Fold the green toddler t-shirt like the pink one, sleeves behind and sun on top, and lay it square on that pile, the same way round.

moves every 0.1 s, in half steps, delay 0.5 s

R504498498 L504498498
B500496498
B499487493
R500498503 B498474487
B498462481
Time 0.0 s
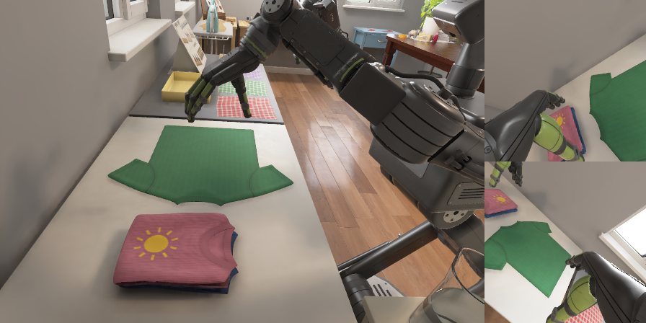C532 R537557486500600500402500482096t515488623i521606624m504606625r487607622l472604602e595554542 L497566394500600500598500518096t515512623i521394624m504394625r487393622l472396602e567543341

L501496513 B497453477
B497449474
B496449475
B497454477
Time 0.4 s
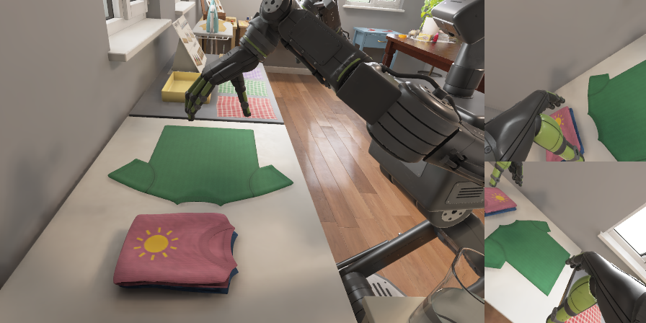C532 R538556492500600501401500484096t515488623i521606624m504606625r487607622l472604602e597554549 L496566400500600501599500516096t515512623i521394624m504394625r487393622l472396602e565543348

B497462481
B498473486
B499486493
hold
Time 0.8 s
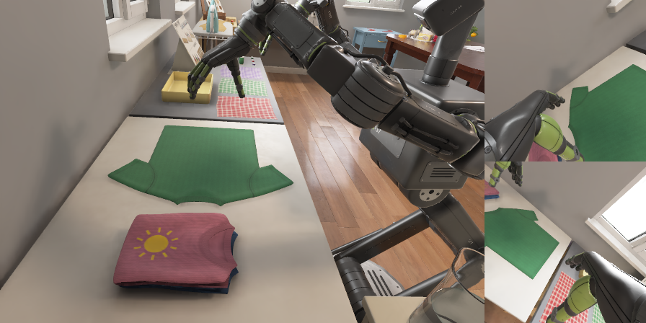C532 R542557523500600500400500492096t515488623i521606624m504606625r487607622l472604602e604554572 L493566434500600500600500509096t515512623i521394624m504394625r487393622l472396602e558543375

hold
hold
hold
hold
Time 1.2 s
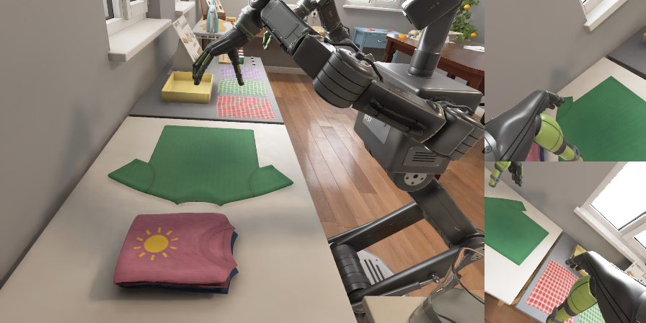C532 R546557539500600500400500496096t515488623i521606624m504606625r487607622l472604602e609553586 L493565453500600500600500505096t515512623i521394624m504394625r487393622l472396602e555543390

hold
L502498497
hold
hold
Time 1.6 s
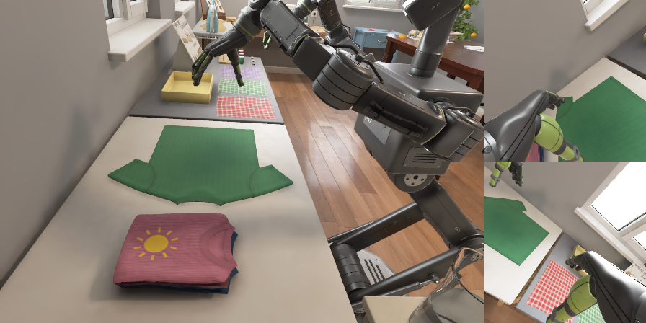C532 R545557537500600500400500496096t515488623i521606624m504606625r487607622l472604602e609554585 L493566450500600501600500505096t515512623i521394624m504394625r487393622l472396602e555543390

R502500497t500501500i500499500m500499500r500499500l500499500 L504500498t500499500i500501500m500501500r500501500l500501500
R497508493t500512501i500488501m500488500r500488500l500491505 L511506495t500489501i500512501m500512500r500512500l500509505
R492518487t500512501i500486501l500492504 L517516490t500488501i500514501r500512500l500508504
R488526479t500514501i500487500m500488500r500489500 L523524485t500486501i500513500m500512500r500512500
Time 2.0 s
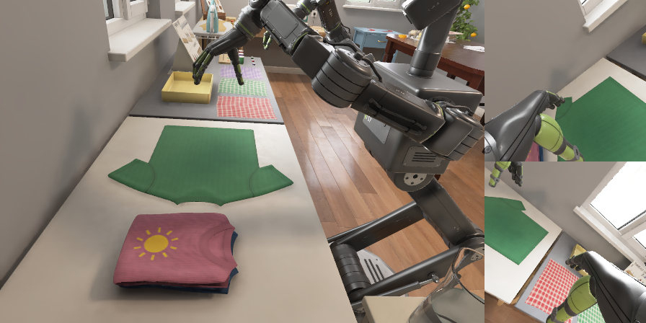C532 R545557538500600500400500496096t515488623i521606624m504606625r487607622l472604602e609554586 L493566452500600500600500505096t515512623i521394624m504394625r487393622l472396602e555543390

R487532473t500513500i500488500m500488500r500488500l501489503 L528528481t500487500i500512500m500512500r500512500l501511503
R484538471t500513500i500488500m500488500r500488500l500487502 L533532482t500488500i500512500m500512500r500512500l500513502
R482542470t500512500i500488500m500488500r500489500l500488501 L536536481t500488500i500512500m500512500r500512500l500512501
R481546469t500511500i500488500m500488500r500488500 L540540479t500489500i500511500m500512500r500512500
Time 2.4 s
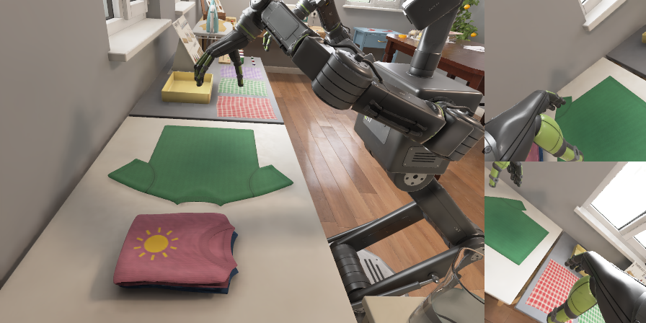C532 R544559537500600500400500496083t515498624i521594625m504597625r488597622l472598606e609554586 L495567451500600500600500505083t515503624i521406625m504404625r488403622l472402606e555544388

R479552465t500509500i500493500m500488500r500488500l500492499 L542544476t500490500i500505500m500510500r500510500l500507499
R477554461t500508500i500495500m500495500r500495500l500498499 L543546474t500498500i500504500m500505500r500505500l500502499
R475556460t500502500i500497500m500495500r500495500l500497500 L546548474t500497500m500503500r500503500l500503500
R475560460t500499500i500499500m500499500l500497500e475490490 L549550474i500503500r500501500
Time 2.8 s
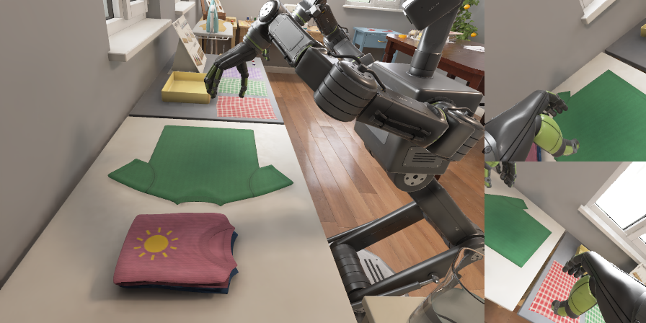C532 R540568531500600500400500496052t515513624i521579625m504582625r488583622l473581610e607555585 L501575447500600500600500505053t515488624i521421625m504418625r488418622l473419610e556547380

R475562460t500505499i500496499m500497499 L549552474t500491498i500505499m500503499
R473560458t500501500i500499500m500499500 L550552472t500499500i501500500m500501500
R473560458t500505499i500498500m500498500 L549552474i500498500m500499500
R473560458t500499500i500501500m500500501 L549552474
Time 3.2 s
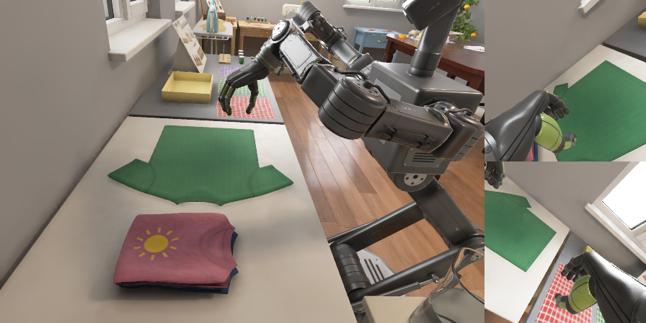C532 R535580524500600500400500496033t515523625i521571625m504572625r488572622l473575609e603554584 L510585442500600500600500505037t515480625i521428625m504428625r488427622l473424609e557552371

R475558460i500501500 L548550475m500499500
R475554462m500501500 L545546476
R477552464e456494476 L542546476
R479550468e459496475 L541542478
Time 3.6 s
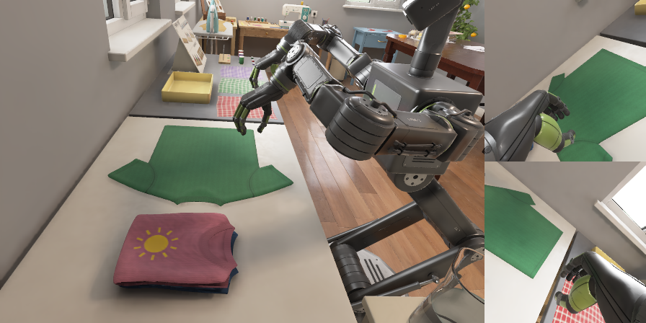C532 R529593515500600500400500496029t515525624i521569625m504569625r488570622l473572609e595552581 L520597437499600500600501505032t515476624i521429625m504429625r488428622l473426610e560558363

R481546469e458500472 L538538481
R483540473 L533534482
R485534477 L529530484
R488528479 L525526486
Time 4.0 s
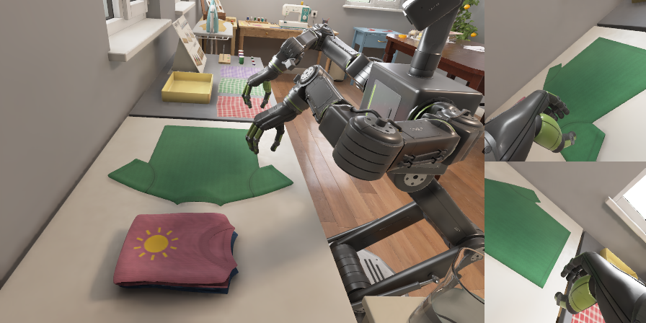C532 R523606507500600500400500496030t515524624i521569625m504570626r488570622l473572609e585551576 L529607432500600500600500505034t515477625i521428625m504428625r488428622l473426610e562563357

R490522483 L521520488
R497512490 L513510492
hold
R503498500
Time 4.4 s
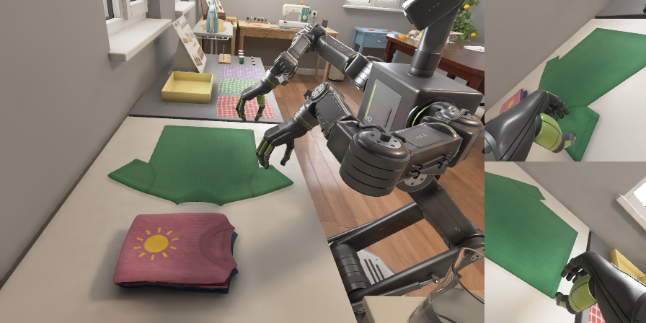C532 R519615501500600500400500496030t515524624i521569625m504570625r488570622l473572609e577552571 L536615428500600500600500505034t515477625i521428625m504428625r488428622l473426610e565568353

hold
hold
hold
R503496500
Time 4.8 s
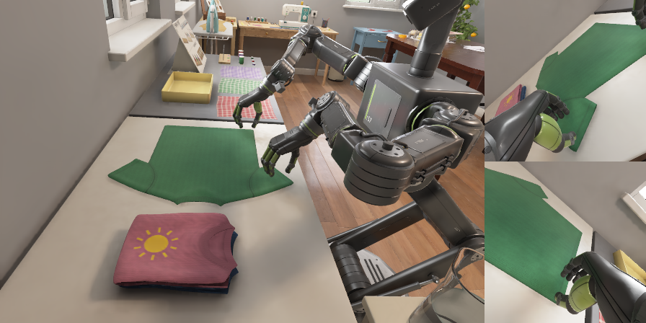C532 R518619499500600500400500496030t515524624i521569625m504570625r488570622l473572609e574553568 L539618427500600500600500505034t515477625i521428625m504428625r488428622l473426610e566569351

L503496500
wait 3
R502502501502500501500 L501504498
R500508503 L501510496500502503500
R500514503500500503500 L502516494499502504500
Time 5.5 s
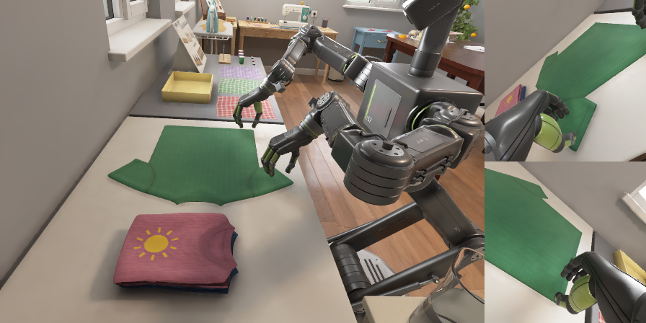C532 R518618499500600500400500496030t515524624i521569625m504570625r488570622l473572609e574553569 L539618427500600500600500505034t515477625i521428625m504428625r488428622l473426610e566569351

R500514503499500504500 L502516494
R500512503 L501514496500500503500
R500510503500500503500 L500512497500500503500
R500506503 L500506497
hold
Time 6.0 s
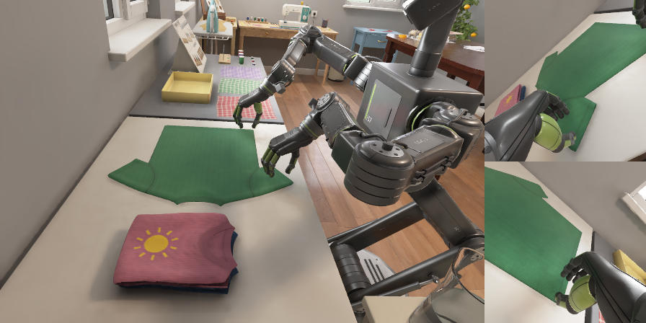C532 R517620499499600500400499496030t515524624i521569625m504570625r488570622l473572609e574554569 L539620426499600500600501504034t515477625i521428625m504428625r488428622l473426610e566570350

hold
hold
R501498498 L503500500
R501502498 L503502500
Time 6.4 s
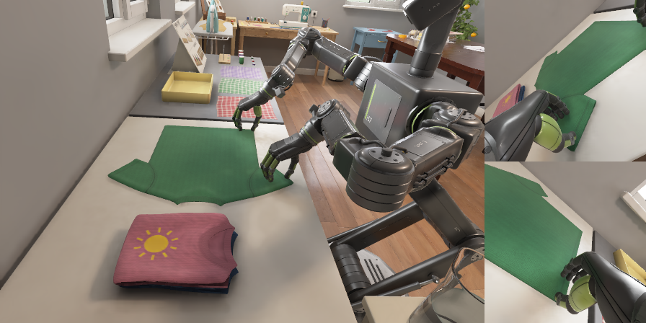C532 R517623500497600500400497496030t515524624i521569625m504570625r488570622l473572609e574555569 L539623426497600500600503504034t515477625i521428625m504428625r488428622l473426610e567572350

R501504498 L503504500
R503506500 L501506498
R503506500 L501506498
R503506500 L501506498
R501506498
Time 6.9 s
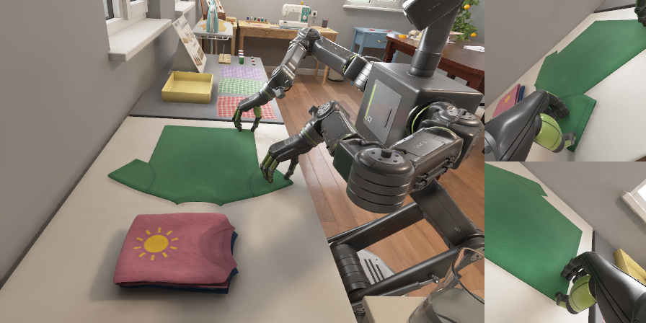C532 R517623500497600500400497496030t515524624i521569625m504570625r488570622l473572609e574555569 L539623426497600500600503504034t515477625i521428625m504428625r488428622l473426610e567572350

hold
hold
R502506501t501500501 Lt500501500
Rm500499500
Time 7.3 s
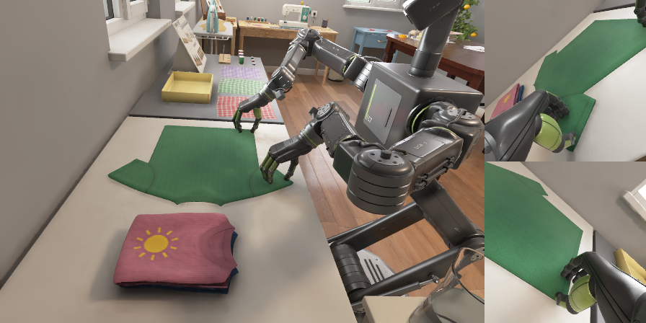C532 R517624500497600500400497496030t515524624i521569625m504570625r488570622l473572609e574556569 L539624426497600500600503504034t515478624i521428625m504428625r488428622l473426610e567573350

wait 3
R500506500t501505500i500496500m500495500r500494500l500495500 L501504498499500502500t500496500i500504500m500505500r500505500l500504500
R498506499 L498504499
R497506500t500506500i500496500m500495500r500494500l500495500 L494504498i500504500m500505500r500505500l500504500
R496506499t500506500i500496500m500495500r500494500l500495500 L492506497t500496500i500504500m500505500r500505500l500505500
R494506501t500505500i500496500m500495500r500494500l500495500 L494504498i500504500m500505500r500505500l500505500
Rt500506500i500495500m500494500r500494500l500495500 L494504498t500496500i500504500m500505500r500505500l500505500
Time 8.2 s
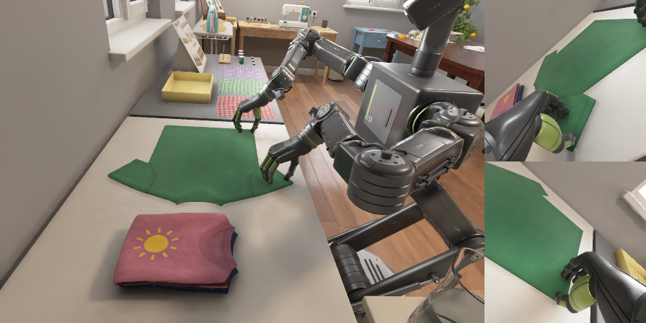C532 R517624500497600500400497496029t515525625i521569625m504569625r488569622l473572609e574556569 L539624426497600500600503504034t515478624i521428625m504428625r488428622l473426610e567573350

R496506502t500506499i500495500m500494499r500494500l500495500 L494506498t500495500i500504500m500505500r500505500l500506500
R494506501t500506499i500495500m500494499r500494500l500495500 L494504498i500504500m500505500r500505500l500506500
Rt500506500i500495500m500495500r500494500l500495500 L494504498t501495500i500505500m500505500r500505500l500506500
R496504499i500495500m500495500r500494499l500495500 L494504498t501495500i500505500m500505500r500506500l500506500
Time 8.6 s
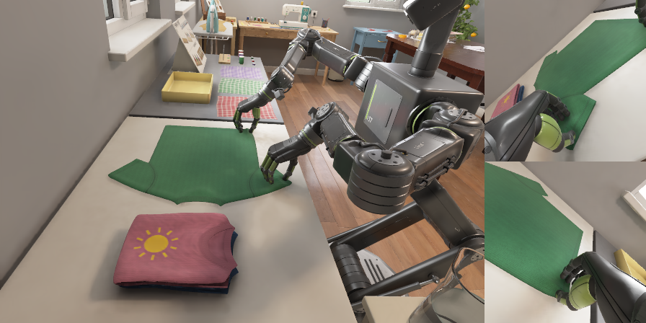C532 R516624500497600500400497496018t514530625i521564625m504562626r488561622l473564609e573556569 L538624426497600500600503504025t515475624i521434625m504435625r488435622l473432610e567573350

R497506500t501505500i500495500m500495500r500495499l500495500 L494504498t500495500i500505500m500505500r500506500l500506500
R496506502t501507500i500495500m500495500l500495500 L494504498t500494500i500505500m500505500r500506500l500506500
R496506502t501503499i500494499m500494499l500495500 L494506498t500494500i500505500m500506500r500506500l500506499
Ri500493498m500495499 Lt500494500i500505500m500506500r500505500
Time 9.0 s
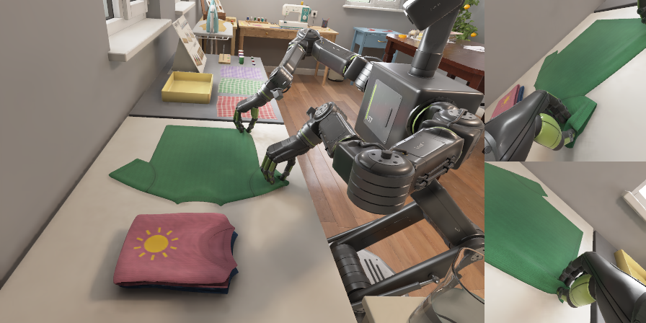C532 R515624500497600500400497496005t514536624i521557625m504555625r487553622l472558609e573556568 L537624425497600500600503504016t514471624i521439625m504442625r488442622l472440610e567573350

Rt501517495i499492498m500496498 Lt500494500i500506500m500505500l501503500
R502506501t503528489i499488495m501494496 Lt500493500i500506499
Rt504537483i498484492m501492495 L501504498t501491497m500504498
Rt504537483i498483492m501491495 Lt502479492i499511496m501507496
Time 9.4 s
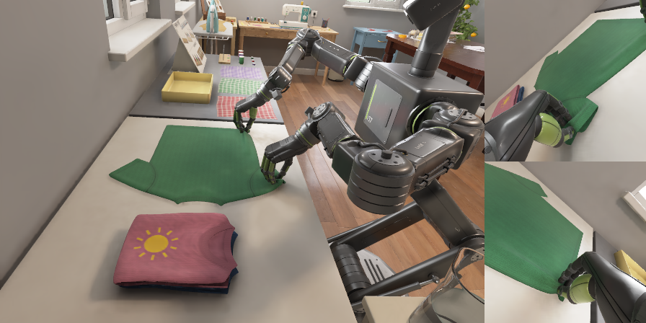C532 R514624500497600500400497496000t515537626i521553626m504551626r487547621l472552609e573556568 L536624425496600500600504504005t515466625i521445626m504448626r487449622l472447610e567573350

Lt504469486i498517493m501509495
Rt505536484m501490495 Lt504466484i497518492m501510495
hold
hold
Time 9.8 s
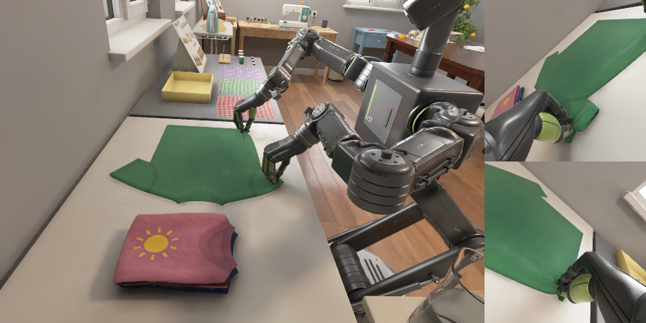C532 R514624500497600500400497496000t514537626i522550625m504550626r487547621l472549609e573556568 L535624425496600500600504504000t515464626i521449626m504451627r487453622l473451610e567573350

hold
hold
hold
R499500502500500497500 L498494499500500497500
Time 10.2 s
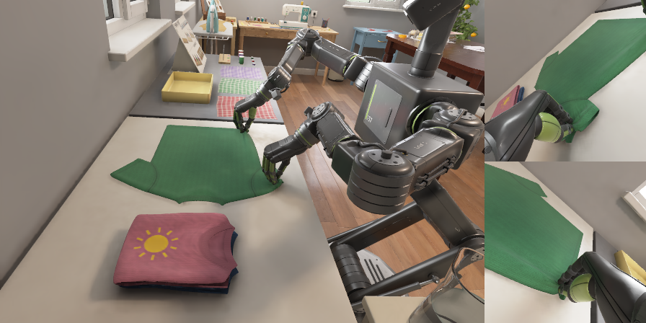C532 R514624500497600500400497496000t513540625i521552626m504551626r487547621l472549609e573556568 L535624425496600500600504504000t515462625i523451625m504453626r487453622l473451609e567573350

R499496502499500494500 L497482498499498494500
R497492500500500493500 L496474499500498493500
R498488499500500493500 L494468501502500494500
R498486499500500493500 L493466500502500494500
R497486500500500493500 L488464499500500493500
R496484499500500493500 L484466498500500493500
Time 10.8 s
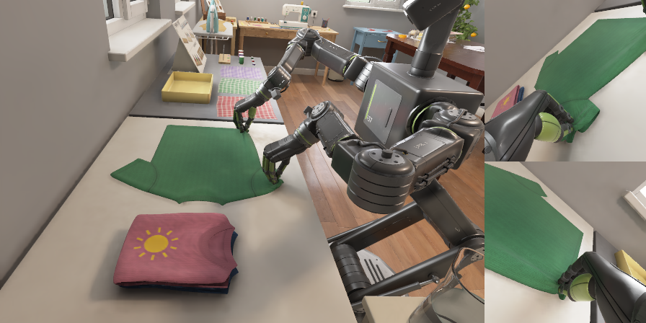C532 R514624500499600500400499496000t513540625i521552626m504551626r487547621l472549609e573556568 L535623425498600499600502504000t515462625i523451625m504453626r487453622l473451609e567572350

R493484500500500493500 L481466499500500493500
R491486499500500493500 L477466498500500493500
R491488499500500493500 L471466499500500493500
R490488500500500493500 L468470499500500493500
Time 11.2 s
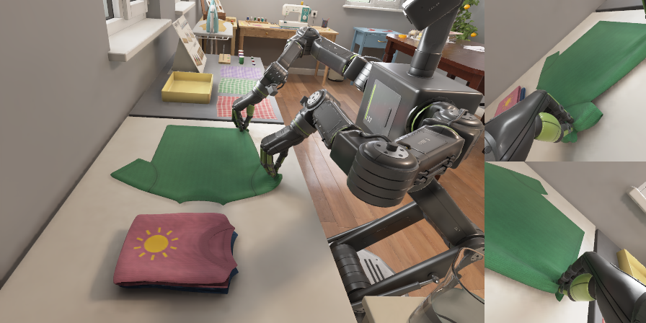C532 R513622500504600500400504496000t513540625i521552626m504551626r487547621l472549609e572554567 L533616425504600500600496505000t515462625i523451625m504454626r487453622l473451609e567568350

R488488499501500491500 L467472498500500493500
R488488499501500491500 L465476497500500493500
R488488499500498493500 L465478497500500493500
R488490499499498494500 L464482499500500493500
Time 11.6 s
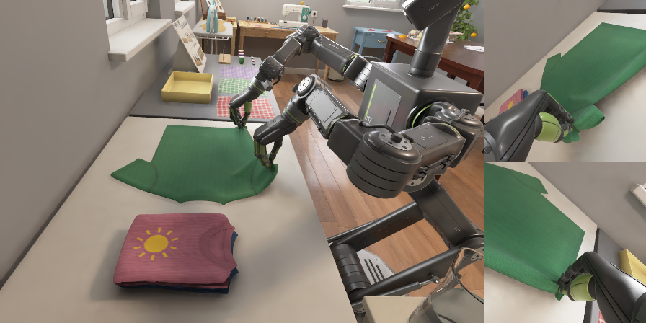C532 R511619500510599500401510496000t513540625i521552626m504551626r487547621l472549609e571552565 L528609425509600501599491505000t515462625i523451625m504454626r487453622l473451609e566564351

R488492499500500493500 L464484499500500493500
R488494499500502493500 L464488499500500493500
R490496497500500493500 L465490497501500496500
R490496497 L468492497501500496500
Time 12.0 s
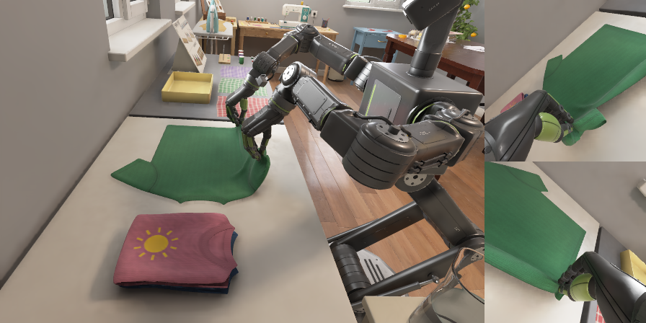C532 R509617500516599501401516495000t513540625i521552626m504551626r487547621l472549609e569551563 L520604425515599501599485504000t515462625i523451625m504454626r487453622l473451609e564562354

R491496499501500496500 L472494497501500496500
L484496498
hold
hold
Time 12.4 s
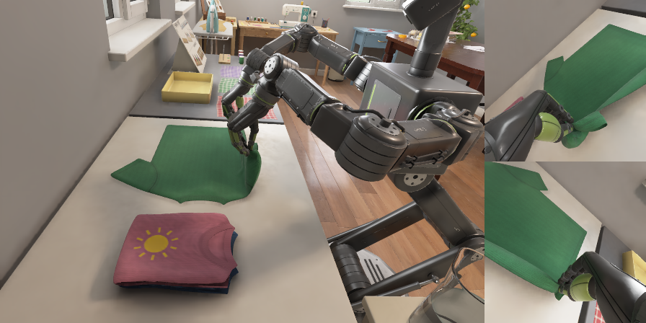C532 R506616500522598501402522495000t513540625i521552626m504551626r487547621l472549609e567551561 L512602424521598501598479504000t515461625i523451625m504454626r487453622l473451609e562561358

hold
hold
R500498500
hold
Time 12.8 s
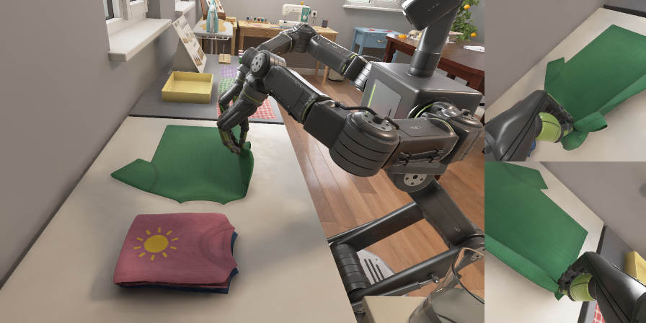C532 R505616500524597501403524495000t513540625i521552626m504551626r487547621l472549609e566551559 L508601424523597501597477504000t515461625i523451625m504454626r487453622l473451609e561561360

hold
hold
hold
hold
hold
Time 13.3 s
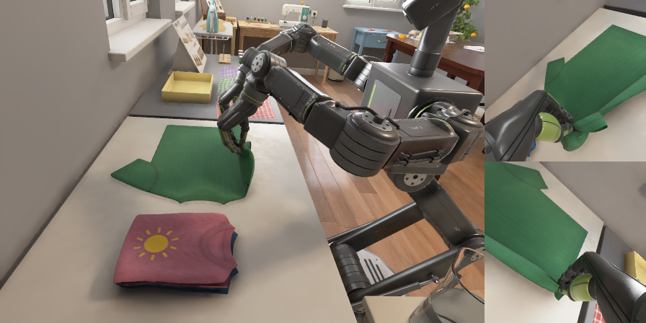C532 R504616500523597501403523496000t513540625i521552626m504551626r487547621l472549609e566551559 L508601424523597501597477504000t515461625i523451625m504454626r487453622l473451609e561561360

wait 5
L503498500498500499500
hold
hold
hold
hold
L500498500
R497498500501500496500 L491498499501500498500
R493498500501500491500 L480500498501500496500
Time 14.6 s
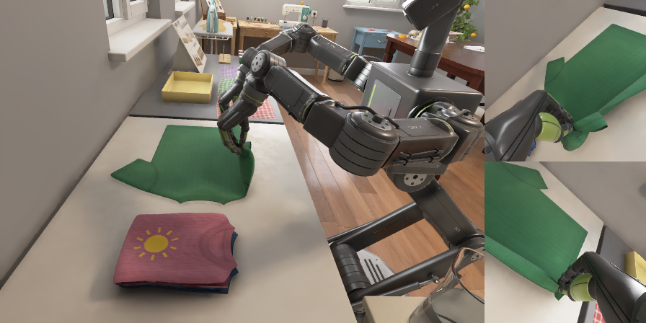C532 R504616500523597501403523496000t513540625i521552626m504551626r487547621l472549609e566551559 L508601424523597501597477504000t515461625i523451625m504454626r487453622l473451609e561561360

R488498499500500490500 L471500499499500494500
R488498499501500488500 L468502499500500493500
R487500501499500487500 L465502497500498493500
R487502498501500486500 L465506497500498493500
R486502499501500486500 L462510497500500493500
R487502498501500486500 L462514497500500493500
